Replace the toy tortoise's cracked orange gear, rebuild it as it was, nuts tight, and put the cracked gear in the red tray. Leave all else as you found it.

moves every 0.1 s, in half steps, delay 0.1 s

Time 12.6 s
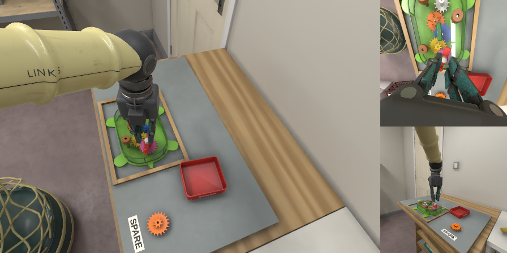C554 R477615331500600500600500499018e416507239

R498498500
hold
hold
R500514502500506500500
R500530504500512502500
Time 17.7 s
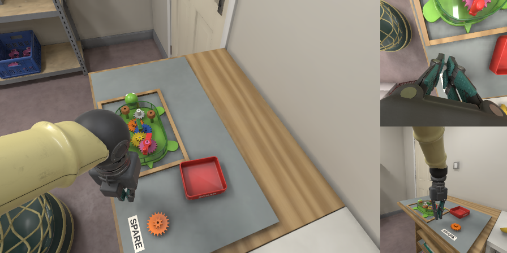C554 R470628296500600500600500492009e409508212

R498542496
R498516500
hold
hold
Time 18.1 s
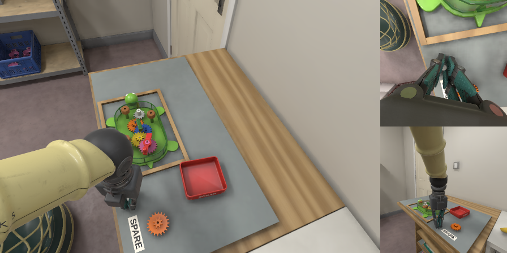C554 R470636295500600500600500492009e412510215

R500500502
R500500504500500500514
hold
hold
hold
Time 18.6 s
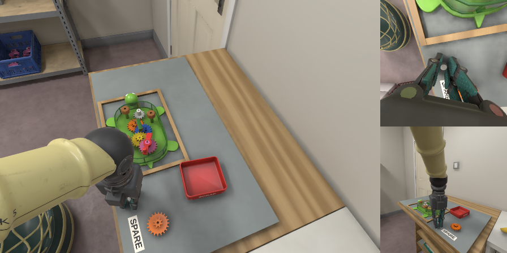C554 R470636296500600499600500492022e412510215

R498498500
R498480500
R500458502e483492484
R499436508502500500503e480488482
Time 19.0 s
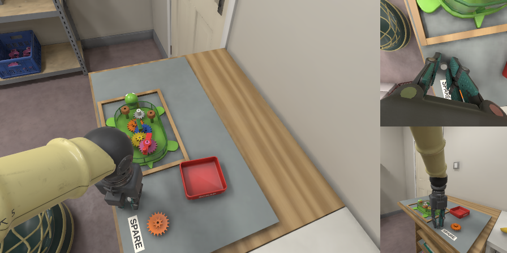C554 R470635296500600500600500492023e411509215

R502426516500500500505e477484492
R508426537e486480517
R510434563e498482542
R516456584e514486566
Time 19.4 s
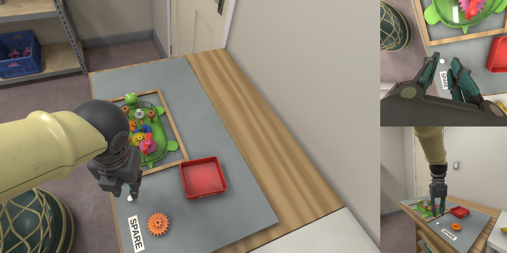C554 R471620300500600500600500492028e407506214

R521480594500500500505e524496581
R523494599e530502585
R519500596e530506583
R515514578
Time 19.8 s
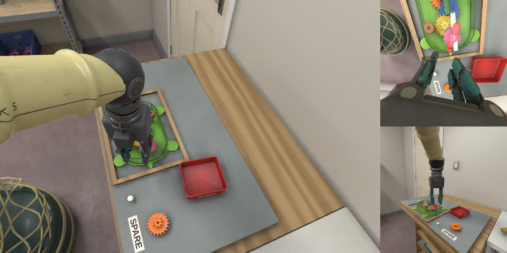C554 R474613317500600499600500492033e411504230

R509526553
R506520525
R501508506
hold
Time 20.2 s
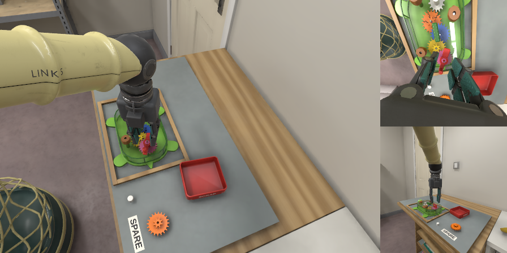C554 R477617331500600499600500492033e416506242

hold
hold
hold
hold
hold
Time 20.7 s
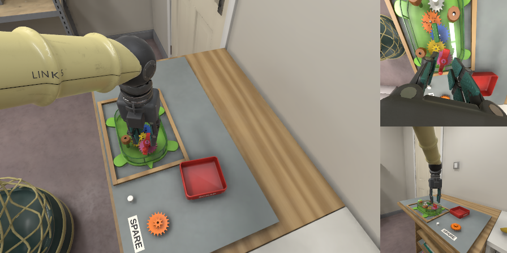C554 R477617331500600500600500492033e416506242

R500514500500498500500
R500526500
R500530500e512512503
R498526500
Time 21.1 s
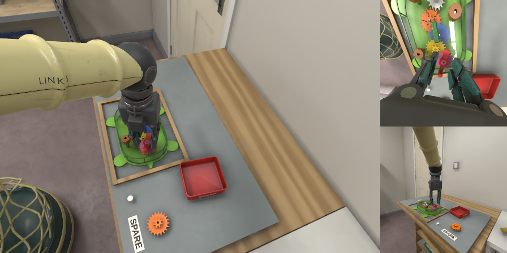C554 R477621331500600500600500493033e417507243

R498518500
R500510500
R500506502
hold
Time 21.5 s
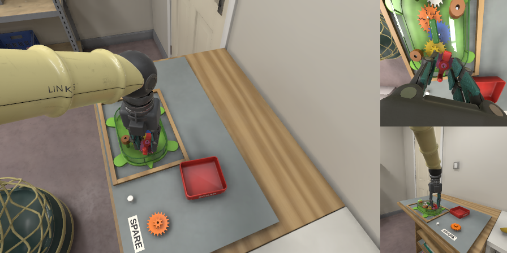C554 R477625331500600500600500493033e418508243

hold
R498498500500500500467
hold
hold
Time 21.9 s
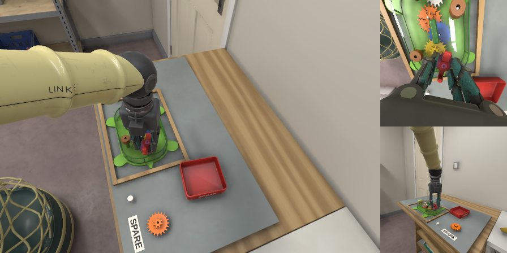C554 R477625331500600500600500493023e418508243

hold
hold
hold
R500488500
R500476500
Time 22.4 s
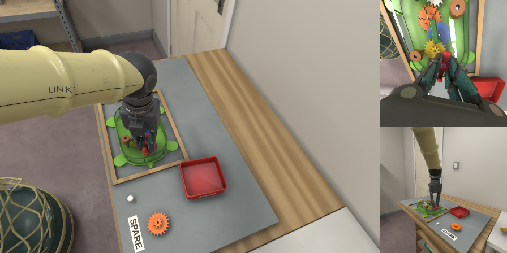C554 R477625331500600500600500493017e418508243

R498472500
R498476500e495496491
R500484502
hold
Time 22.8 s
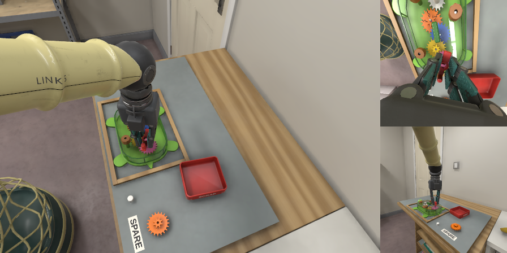C554 R477619331500600500600500493018e417507242

hold
hold
R511488473
R522478442e493502449
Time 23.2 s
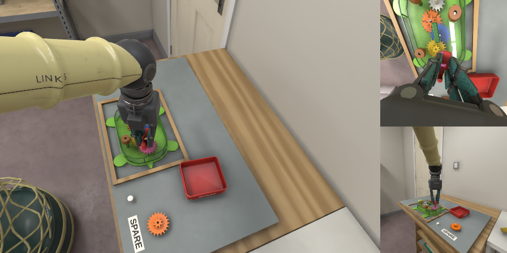C554 R477619331500600500600500493017e417507242

R531484413e497510427
R538502399e499516424
R540526401e505522432
R535548413e511528449
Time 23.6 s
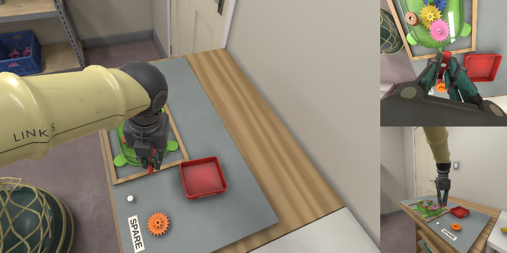C554 R485617312500600501600500493017e416509228

R521570446e520528476
R508580479e526526503
R502566496e521518512
R498540500e513512507
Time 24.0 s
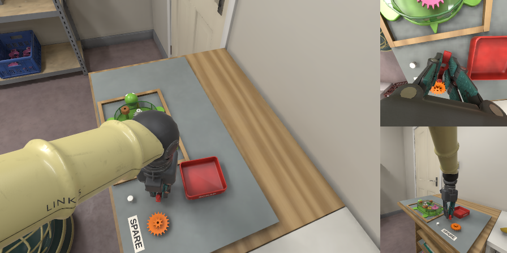C554 R489632302499600500600500493017e420515221

R498516500e506504503
hold
hold
R500502502
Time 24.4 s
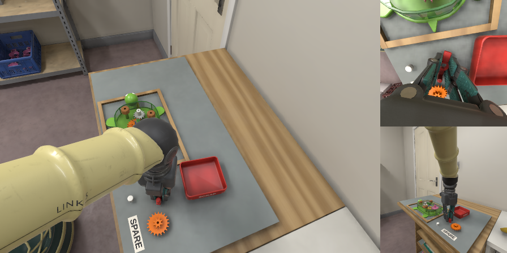C554 R489635301500600500600500493017e421516222

R500500502500500500514
hold
R500498502
hold
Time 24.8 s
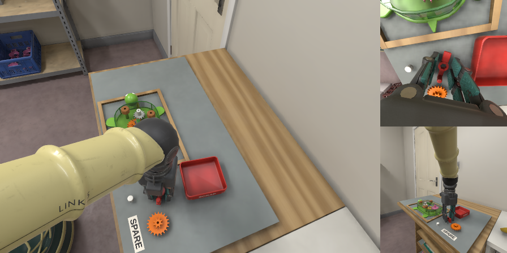C554 R489636302500600500600500493031e421516222

R498494502
R498484502
R500470500
R500460500
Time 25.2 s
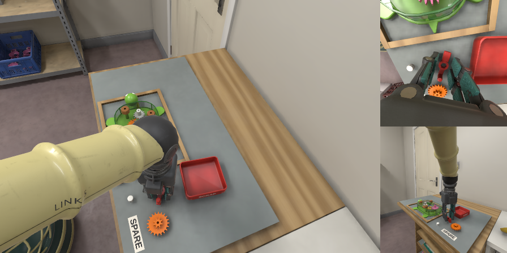C554 R488634302500600500600500493031e421515222

R498458502500502500500e487490491
R491448511500514500500e480480500
R480440522500528500500e470464517
R459446546500540500500e464452543
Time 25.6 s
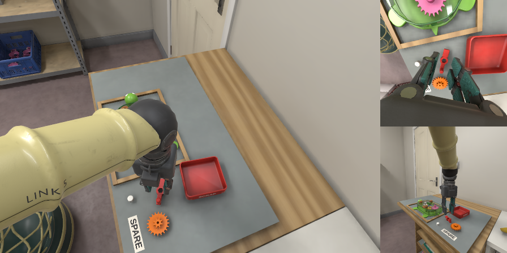C554 R488623303500600500599500485031e417512221

R443460567500544500500e462450561
R445480565500538502500e470460561
R457494550500532502500e475468556
R462500543500528502500e463460573
